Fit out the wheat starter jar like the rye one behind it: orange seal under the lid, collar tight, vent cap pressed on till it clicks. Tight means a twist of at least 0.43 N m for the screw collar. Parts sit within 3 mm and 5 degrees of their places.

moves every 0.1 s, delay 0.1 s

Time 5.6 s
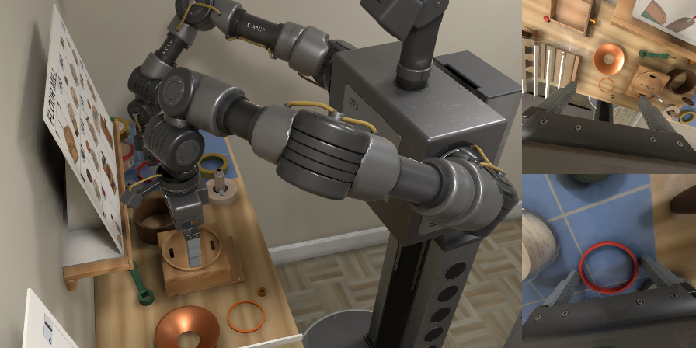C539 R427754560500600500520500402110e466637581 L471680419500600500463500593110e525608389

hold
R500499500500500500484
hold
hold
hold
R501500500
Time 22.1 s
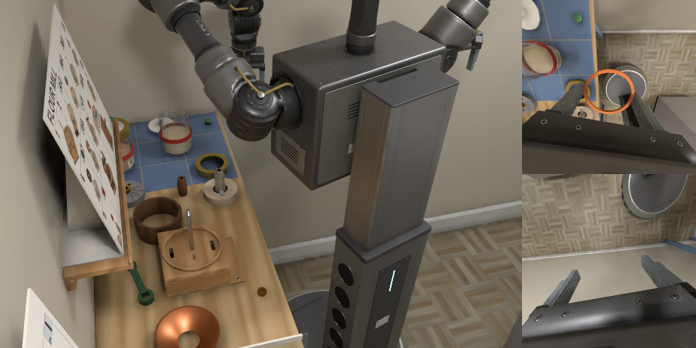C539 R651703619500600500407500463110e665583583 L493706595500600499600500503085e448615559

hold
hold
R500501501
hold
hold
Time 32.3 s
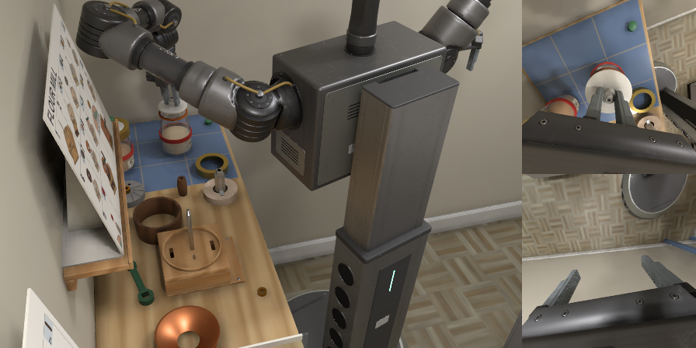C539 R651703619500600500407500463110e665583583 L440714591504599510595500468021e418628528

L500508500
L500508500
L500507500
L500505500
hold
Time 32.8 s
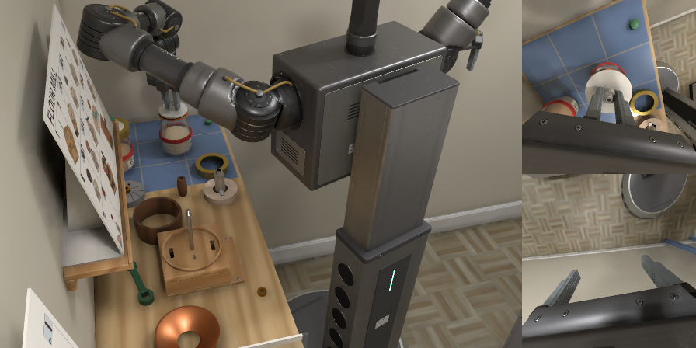C539 R651703619500600500407500463110e665583583 L440718591503599510595500468021e418631530

L500501499
hold
hold
L500501500500500500523
hold
hold
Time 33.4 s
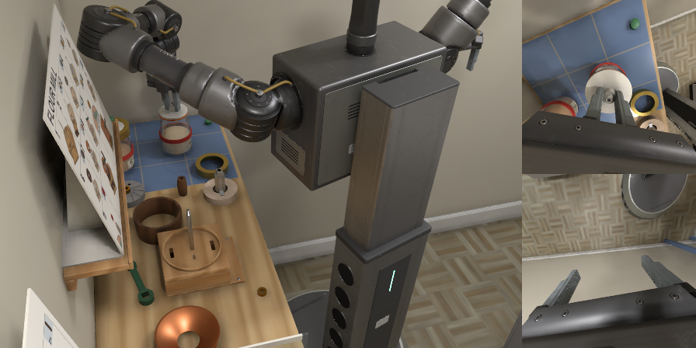C539 R651703619500600500407500463110e665583583 L440719591503599510595500468021e417631530

L500500500
hold
hold
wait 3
R497501501500499501500
R493503502500499503500
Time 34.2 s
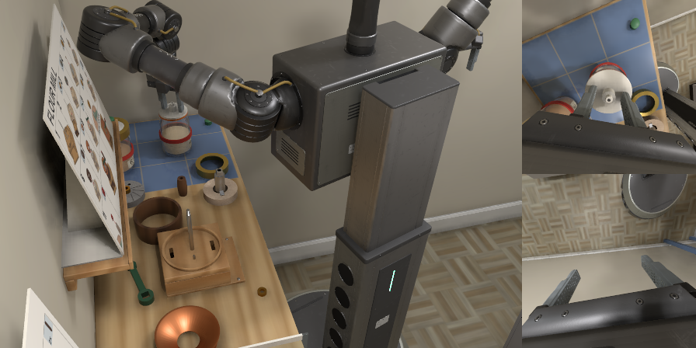C539 R651703619500600500407500463110e665583583 L440719591503599510595500468044e417631530

R488506503501498506500e505505504
R483508504501497508500e507507505
R477510504502495511500e509510507 Le502496501
R471511506502495513500e512513509
R466510507503494515500e514515511
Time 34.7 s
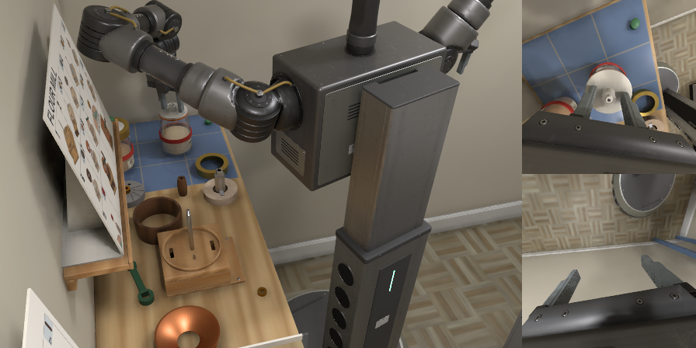C539 R643706621488599501410490459110e668586585 L440719591503599510595500468044e418631530

R461509508504494518500e516518511
R457507508505494520500e517521512
R453504509506494522500e518524514
R450500509506494524500e519527515
R448495510507495526500e519531515
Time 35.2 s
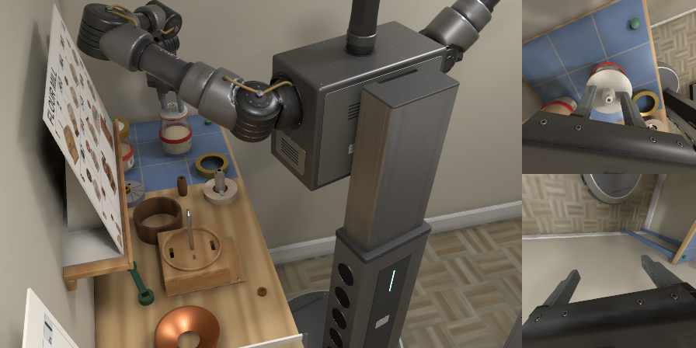C539 R622711625456590505422465447110e676596592 L440719591503599510595500468044e418630530

R447489512509497528500e519535516
R448482513510498529500e519538516
R451476515511500530500e519542517
R455471517512503532500e517546518
R462466519513505533500e515551518
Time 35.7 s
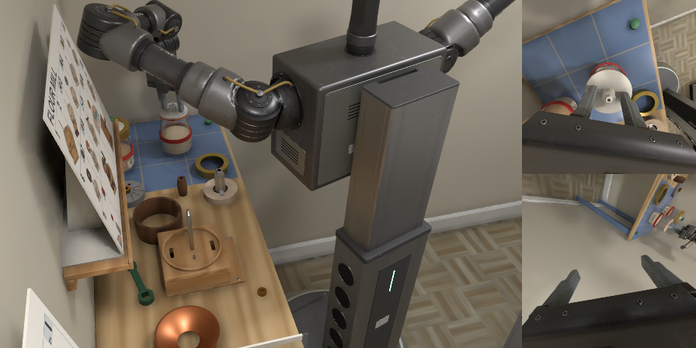C539 R596704631419557513449442436110e686614601 L440719591503599510595500468044e418630530

R470462522514507533500e513557517
R478462524517510531500e512561516
R485469524521512526500
R488480521526512518500
R486493514529510508500
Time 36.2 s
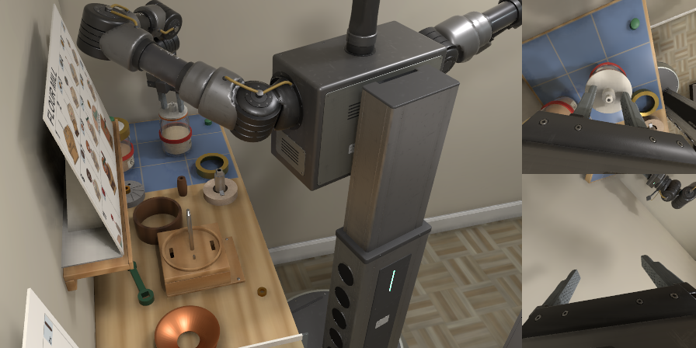C539 R581686642406501534472442424110e692644610 L440719591503599510595500468044e418630530

R480502507530508499500
R474507501531506493500
R469510497532504489500e486542513
R465511494534501487500e482536515
R462510491535500486500e480531517
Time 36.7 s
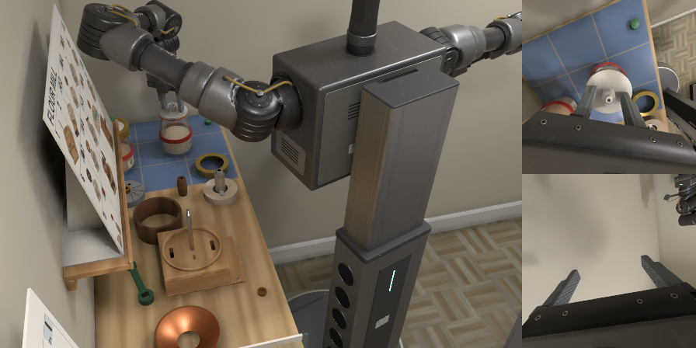C539 R570687646410481539462490408110e687671617 L440719591503599510595500468044e418630530

R461511488536499485500e478527517
R460508486537498486500e476525517
R460506484538498487500e474522518
R459505482539497488500e472520519
R460504481540497489500e471516519
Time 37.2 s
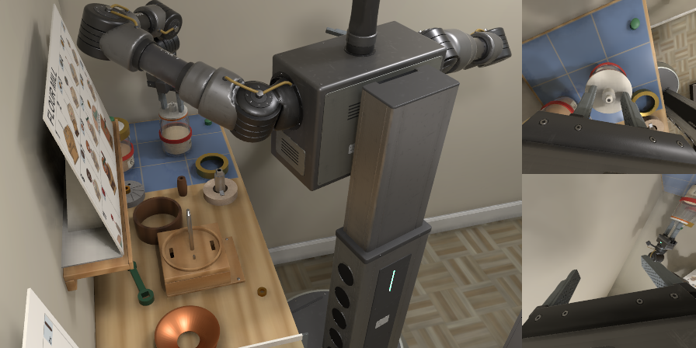C539 R549692640405482525470557424110e675686626 L440719591503599510595501468044e418630530

R461502481540496490500e469512519
R461501479541496491500e468510519
R463501478540495492500e467507519
R465500477540494494500e467505518
R467500477540494495500e467502517
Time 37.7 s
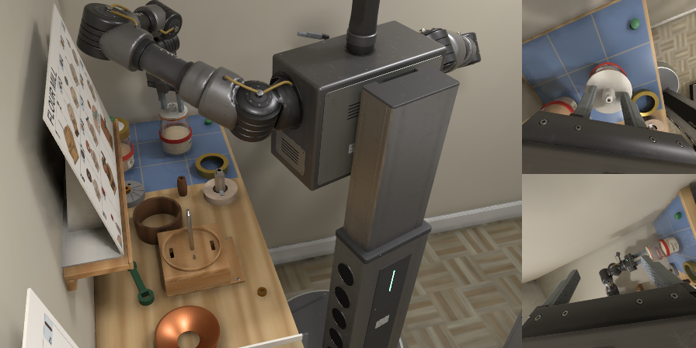C539 R528693629401488507487598483110e658693636 L440719591503599510595501468044e418630530

R468499477540494496500e465500516
R470499476539494497500e467497516
R473499477538494499500e468496514
R476499479536494500500e470494513
R478500480534494500500
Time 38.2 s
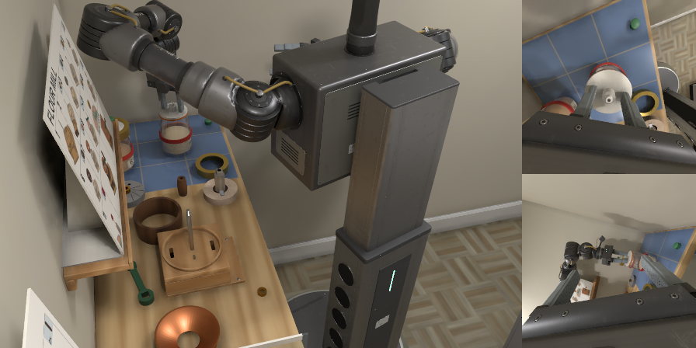C539 R512693617401495489490586550110e640693644 L440719591503599510595500468044e418630530

R480500480532493500500
R482500481530494500500
R484500483528494501500
R486500485526494501500e478489507
R488500487523495501500e480488507
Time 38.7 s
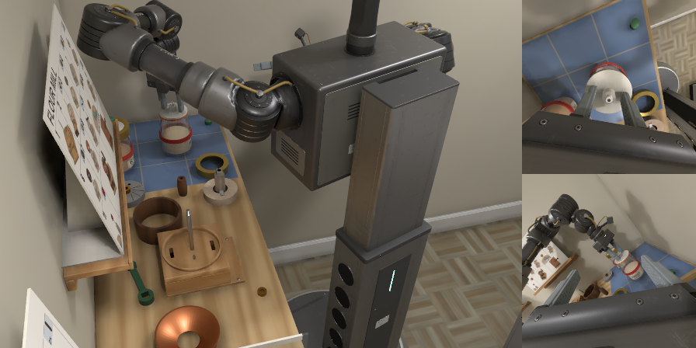C539 R501693607403504478482544588110e626690649 L440719591503599510595500468044e418630530

R490500488520495502500e483491505
R492501489518495502500e485494503
R493500491516496501500e486492503
R495501493512497501500e490493503
R496500496509498501500e493495502
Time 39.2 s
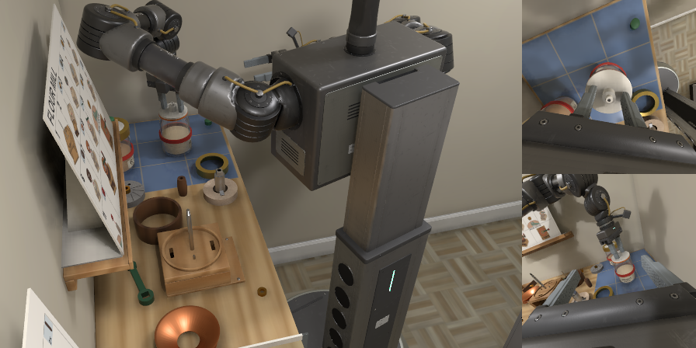C539 R496693601405510472473510596110e618686652 L440719591503599510595500468044e418630530

R497500497506499500500
R499500498503499500500
R500500499
hold
hold
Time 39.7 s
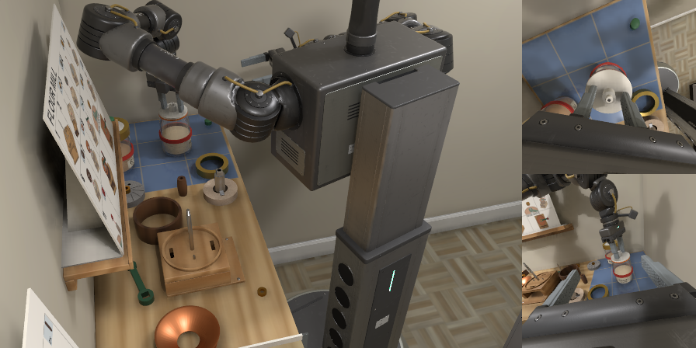C539 R495693599405512470470500595110e615684652 L440719591503599510595500468044e418630530

hold
hold
hold
R502500500
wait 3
L500494500
L501487499
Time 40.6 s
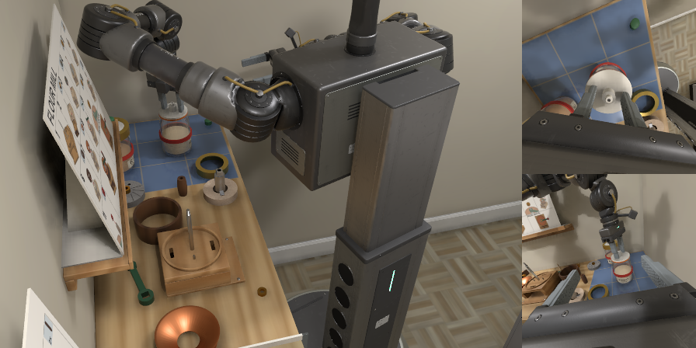C539 R495693600405512471470500595110e616684652 L440719591503599510595500468044e418630530

L504477496
L510473491499498500500
L521485482498495500500
L531505472496493500500
L533521470496492500500e500506505
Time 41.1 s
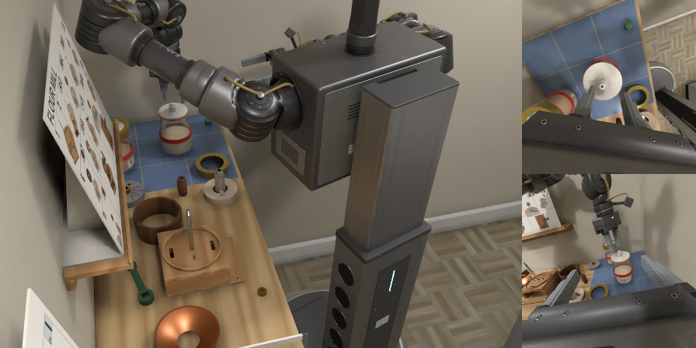C539 R495693599405512470470500595110e616684652 L444710587502600509596500472044e419625527

L530531472496492500500e500511510
L529535473496492500500
L529535474496492500500
R500500500 L528538475497492500500
L526539477497492500540
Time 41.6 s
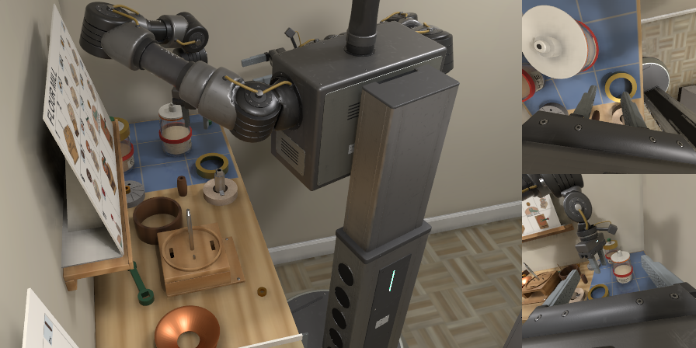C539 R495693600405512470470500595110e616684652 L460725573501600503599500486044e419631533

L518539484498495500540
L511537490499498500540e505528517
L505528495500499500540
L502518498500500500540
L500508500500500500536
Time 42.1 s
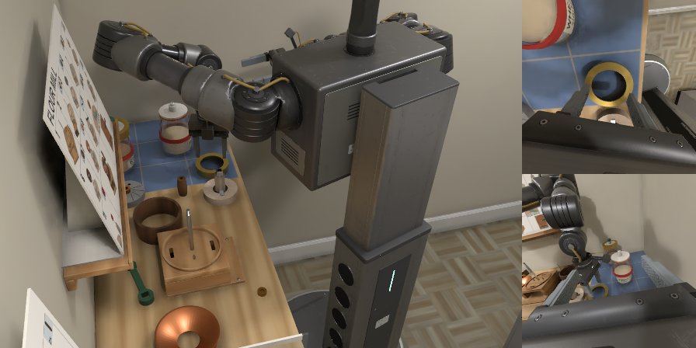C539 R495693600405512471470500595110e616684652 L469744565500600500600500494074e421645542

hold
hold
hold
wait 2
L500503500
L501508500
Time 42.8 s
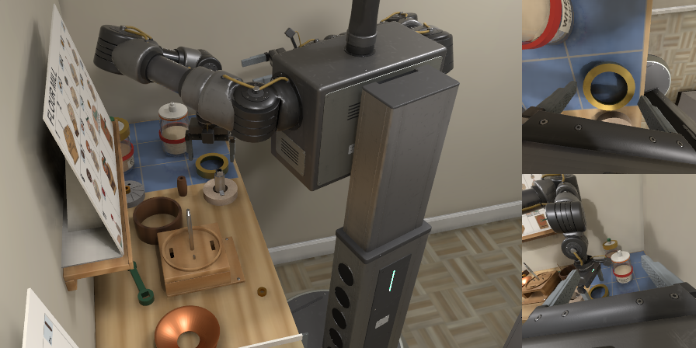C539 R495693600405512470470500595110e616684652 L469746565500600500600500494110e421647543

L501513500
L500516501
L499514501
L500510500
L500505500
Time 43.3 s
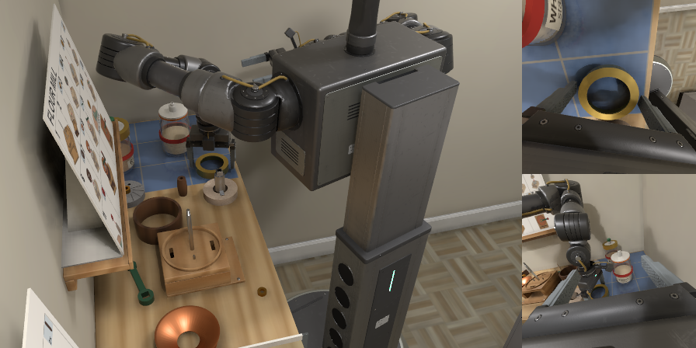C539 R495693600405512471470500595110e616684652 L469753565500600500600500494110e421653544

hold
hold
L500499500500501500477
hold
hold
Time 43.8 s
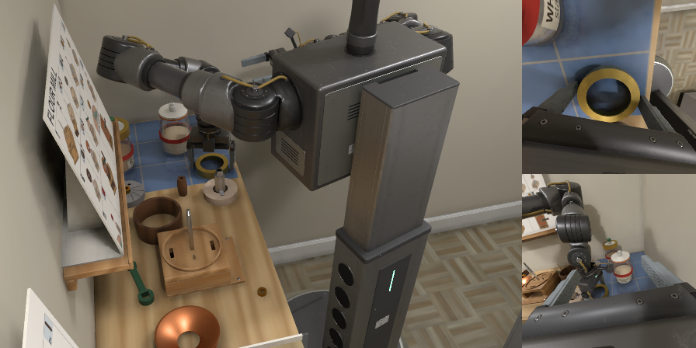C539 R495693600405512470470500595110e616684652 L469753565500600500600500493100e421654544

hold
hold
L500500499
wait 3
L500495500
L499487501500499500500
L496475504500495500500
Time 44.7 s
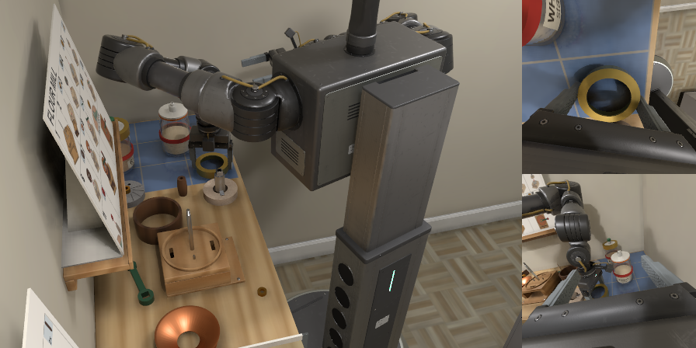C539 R495693600405512470470500595110e616684652 L469752565500600500600500493096e421654544

L493465507500491500500
L490457510500488500500e499462488
L486453512500485500500e499459484
L484450513500483500500
R499501499 L484451513500483500500
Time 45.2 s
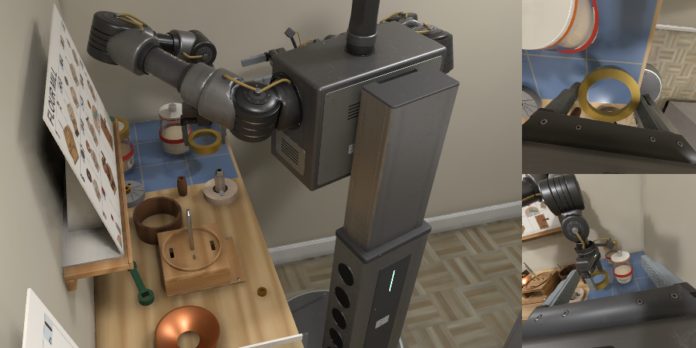C539 R495693600405512470470500595110e616684652 L463731570500600500599500514096e420638538

R495504498500502500500 L483453515500483500500
R490509495500505500500 L480456519500483500500
R480518491500510500500 L473467524500483500500e508474493
R471526487500514500500 L468479529500484501500e510478500
R464532484500516500500 L466492530500485501500e508491507
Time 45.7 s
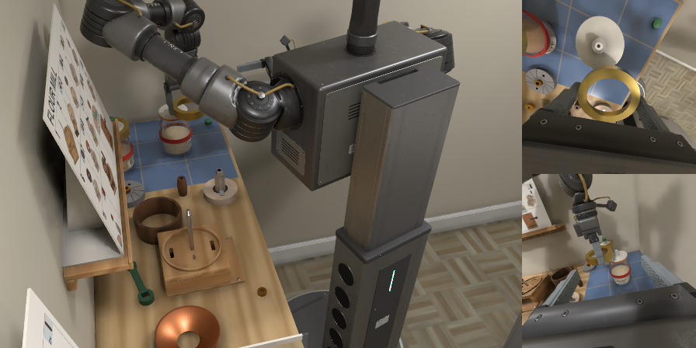C539 R489699597403512480480500598110e610690650 L452710580501600500590499544096e421622530

R461535483500518500500 L468501527500486500500e504503511
R459537483500519500500 L476504520500490500500
R461536483500519500500 L486503512501494501500
R463532487500516500500e461548438 L494502505
R465528492500513500500e465528451
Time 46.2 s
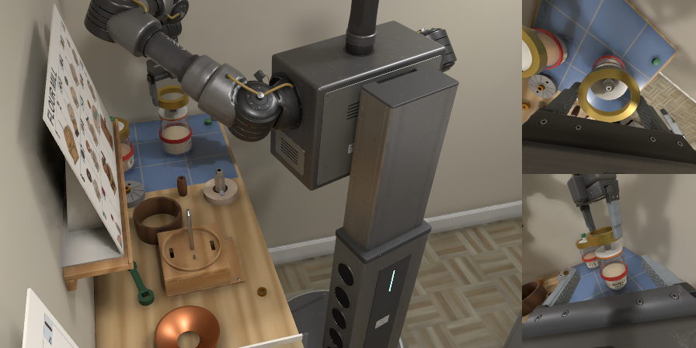C539 R468717588401512511511500599110e587723626 L440710591500600500580500560096e423621534

R466523498
R467520502500503500500
R467518506
R467517506
R467516506
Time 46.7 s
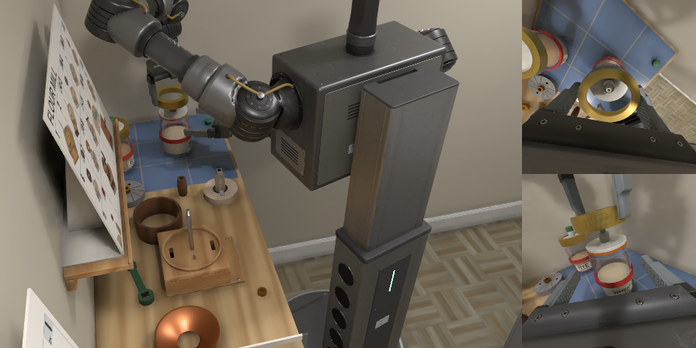C539 R450728589403512520520500598110e573729611 L440710591500600501580500560096e423622534

R469515506
R475512506
R483508505
R492504503
hold
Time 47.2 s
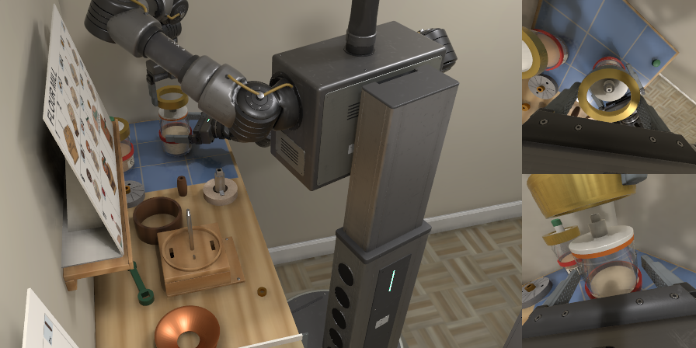C539 R438735591403512519520500598110e563727605 L440710591500600501580500560096e423622534

hold
hold
R500500501501500500470 L500506500499500500500
R500500502 L500513500499500499500
L500520501
L500522501
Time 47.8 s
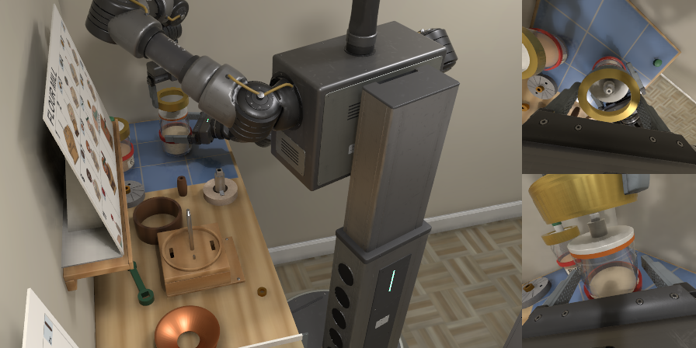C539 R437735591403512519520499598107e563727605 L440713591500600500580500560096e423623535

L500519500
L500514499
L500510500
L500506500
L500503500
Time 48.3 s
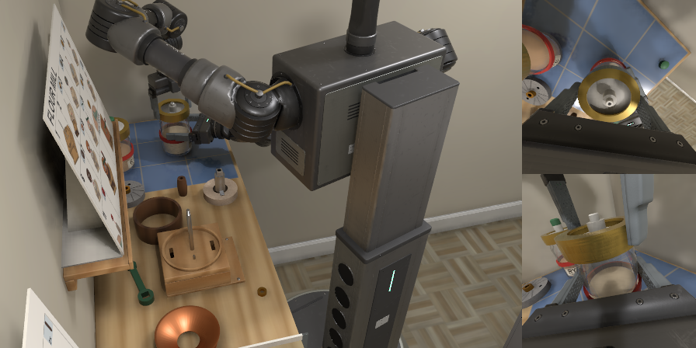C539 R437735592403512519519499598090e563726606 L440722591501600500580500560096e422629537

hold
hold
L500501500500512500500e502496501
L500501500500526500500
L501501500500541500500
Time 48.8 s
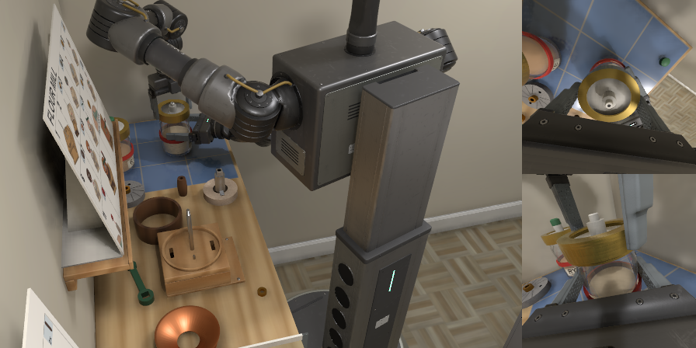C539 R437735592403512519519499598090e563726606 L440722591501600500587500550096e422629537

L501502500500551500500e504493502
L501502500500555500500
L501502500500556500500e501500501
L501502500500556500500
L501502500500557500500
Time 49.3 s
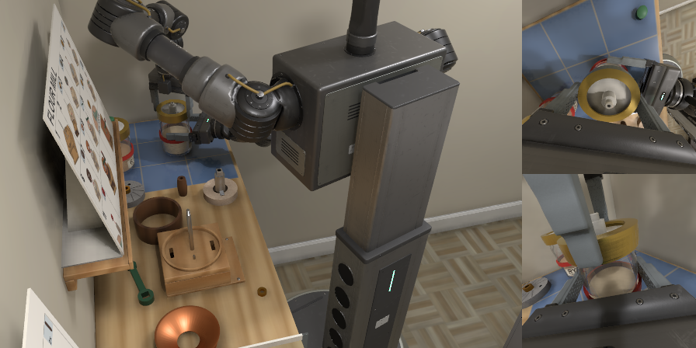C539 R437735592403512519520499598090e563727605 L440722591500600499592500461096e424626538

L501502500500557500500e499503501
L501502500500557500500
L501502499500557500500
L502502499500556500500e499501499
L502502499500557500500
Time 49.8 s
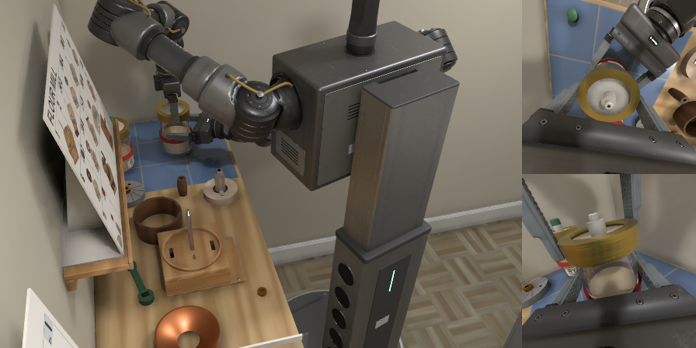C539 R437735592403512520520499598090e563726605 L440722591499600500515500401096e424626538

L501502499500557500500
L501502499500556500500e498503499
L501502499500556500500
L501502499500557500500
L501502499500556500500e498503499
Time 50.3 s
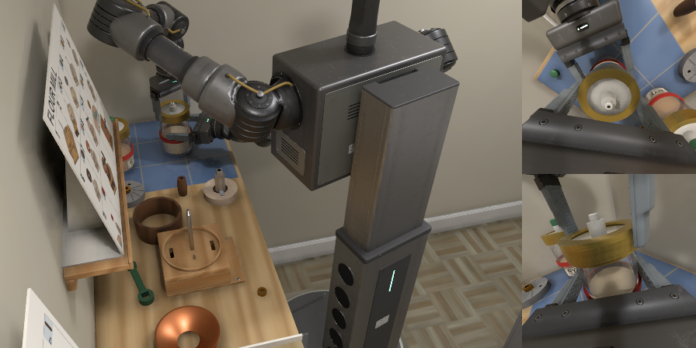C539 R437735592403512520520499598090e563726605 L440722591499600500423500436096e423626538

L501502499500557500500
L501502499500557500500
L501502499500556500500e499502499
L501502499500557500500
L500502499500557500500
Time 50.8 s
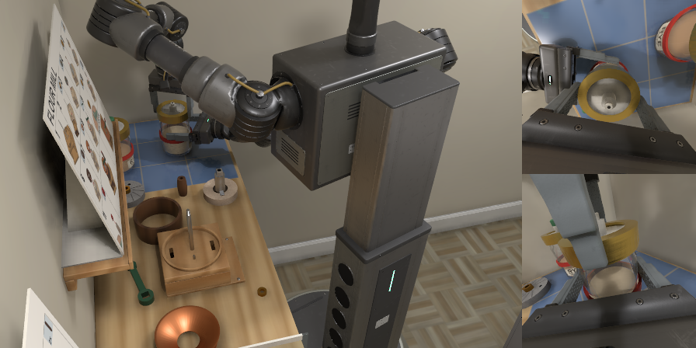C539 R437735592403512520520499598090e563726605 L440723591500600501405499532096e423626537

L500502499500556500500e499503500
L500502499500556500500e497506499
L500502499500556500500
L500502499500556500500
L500502499500556500500
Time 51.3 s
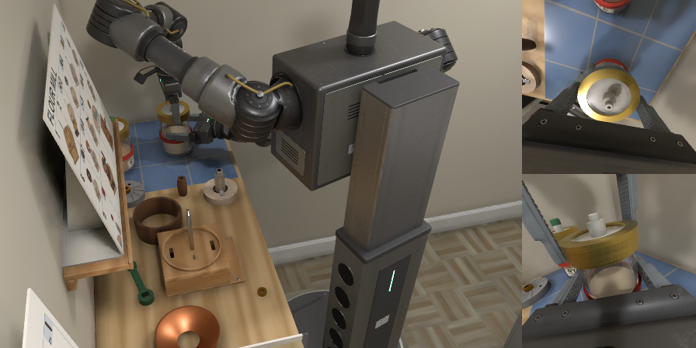C539 R437735592403512520520499598090e563726605 L440723591501600501478500598096e423627537

L500502499500546500500
L500501499500535500500
L500501499500520500500
hold
hold
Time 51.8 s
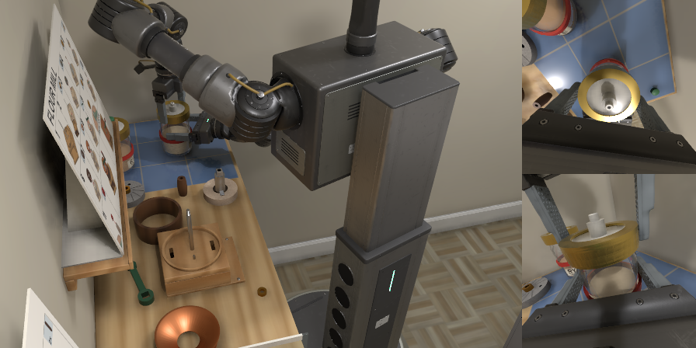C539 R437735592403512520520499598090e563726605 L440723591501600500540500592096e424624538

hold
L500500500
hold
hold
hold
L500500500500500500514
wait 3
L500500500500496500500
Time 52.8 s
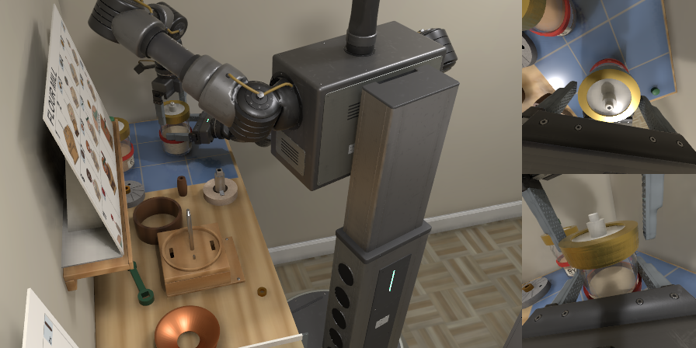C539 R437735592403512520520499598090e563726605 L440723591501600500540500592110e424624538

L500501500500484500500
L500501500500471501500
L501500500500458501500
L501500499500449500500
L501500499500445500500
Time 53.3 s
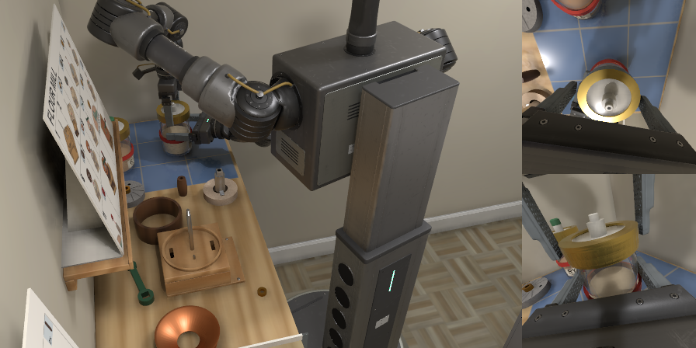C539 R437735592403512520520499598090e563726605 L440723591500600500493500600110e423626538

L500500500500445500500e497506499
L500500500500446500500
L500500500500445500500
L500500500500445500500
L500501500500445500500
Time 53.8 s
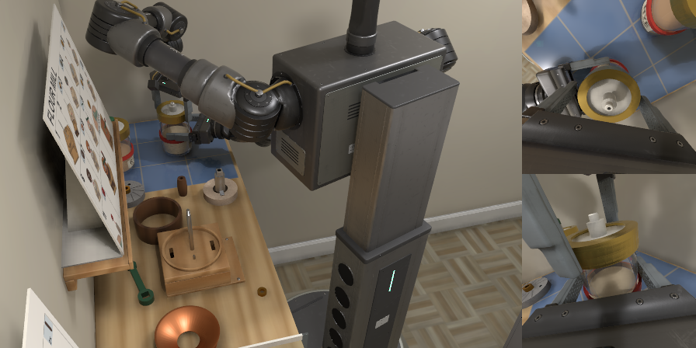C539 R437735592403512519520499598090e563726605 L440723591500600500412500548110e421630537

L501500500500445500500e499504500
L501500500500445500500
L501499500499446500500e501498501
L500500500499445500500
L500500501500446500500e500500500
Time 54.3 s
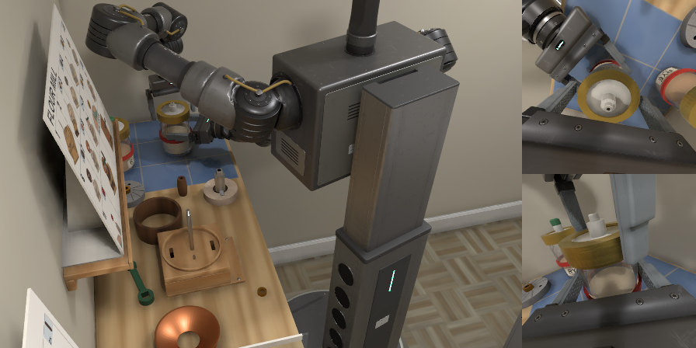C539 R437735592403512519520499598090e563726606 L440723591500600500412500452110e420633537

L500501500500445500500e500500500
L500499500500445500500e501496500
L500499499500445500500
L501500500500445500500
L500501500500445500500e501498500
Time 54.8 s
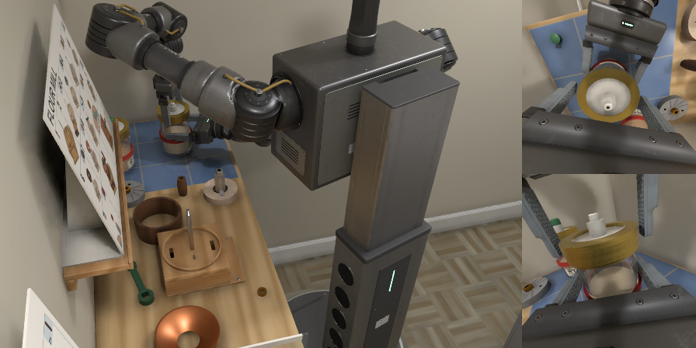C539 R437735592403512519520499598090e563726605 L440723591500600500492500400110e420633537

L500500500500445500500
L501499500500450500500e500498499
L501500499500458500500
L500500500500471500477
L500500500500485499500
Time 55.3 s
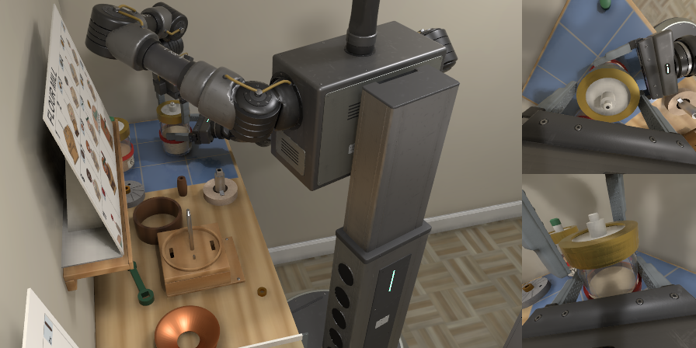C539 R437735592403512519520499598090e563726606 L440723591500600500571501430110e420633537

hold
hold
hold
hold
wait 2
L501500500500512500500
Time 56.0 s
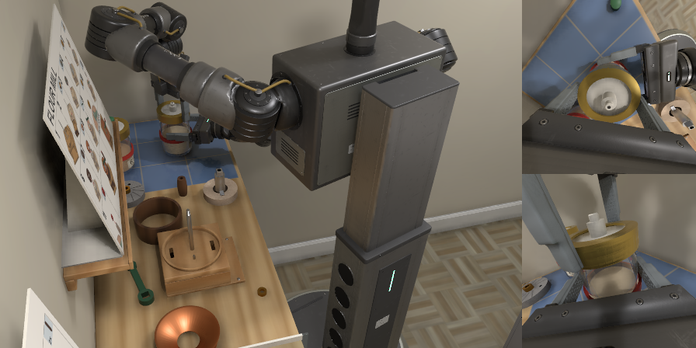C539 R437735592403512519520499598090e563726606 L440723591500600501577500436096e420634536

L501500500500526500500
L501500500500539500500
L501500500500548500500e504492502
L501500500500553500500
L502500500500554501500
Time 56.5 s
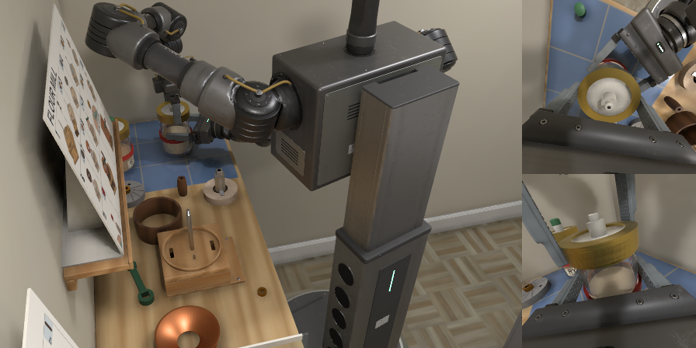C539 R437735592403512519520499598090e563727606 L440723591501600500528500404096e421632537

L502500500500553500500
L502500500500554500500e504491502
L502501500500554500500
L502500500500553500500
L502501500500553500500
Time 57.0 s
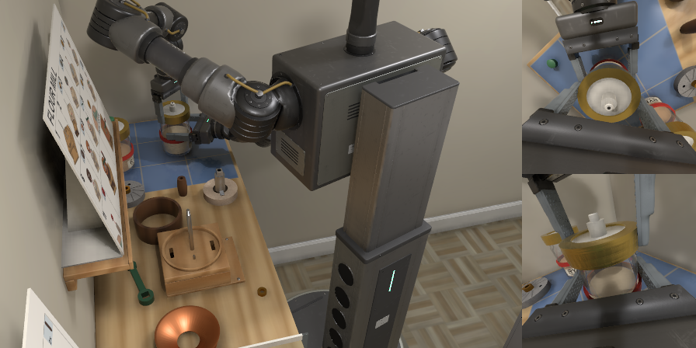C539 R438735592403512520520499598090e563727605 L440723591500600500437500422096e423628538

L502501499500554500500e500500500
L502500499500554500500
L502501499500554500500
L502501499500553500500e499501499
L502500499500554500500
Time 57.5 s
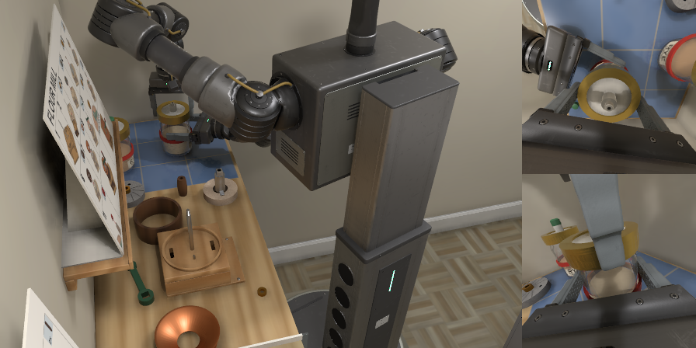C539 R438735592403512520520499598090e563727605 L440724591500600500400500507096e424627538

L502501499500554499500
L502501499500552499500e500500500
L502500499500544500500e497505499
L502500498500534499500
L501500499500524499500
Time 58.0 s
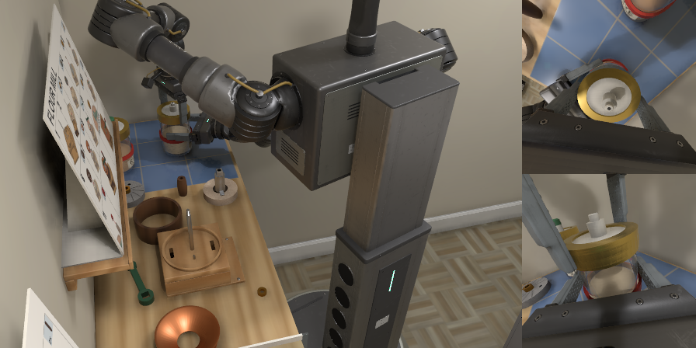C539 R438735592403512520520499598090e563727605 L440724591499600500442500581096e423627538

L502500499500518500500
L502500499500516500500
L501500499500515499500
L501500499500514499500
L502500499500515500500
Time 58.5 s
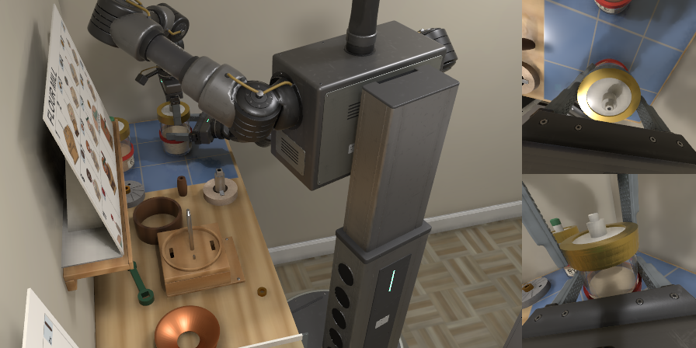C539 R437735592403512520520499598090e563726605 L440724591500600500469500595096e423627538

L502500498500516500500
L501500498500515500500
R499500500499499500500 L501500498499510500500
hold
R499500500
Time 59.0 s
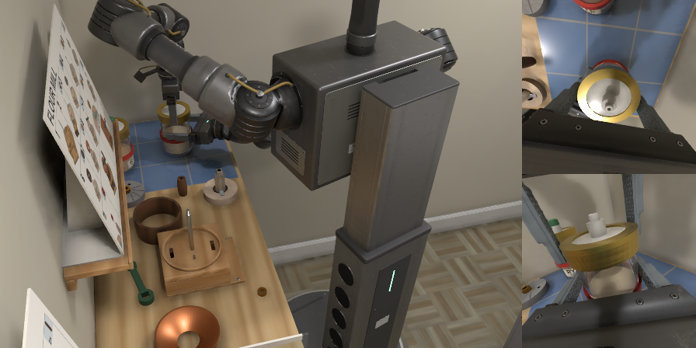C539 R438735592403512522522499598089e563727604 L440724591499600500487500599096e424626538

L501500498
R500500500500500500500 L500500500500500500500
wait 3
R500500499500500500520 L500500499500500500514
hold
hold
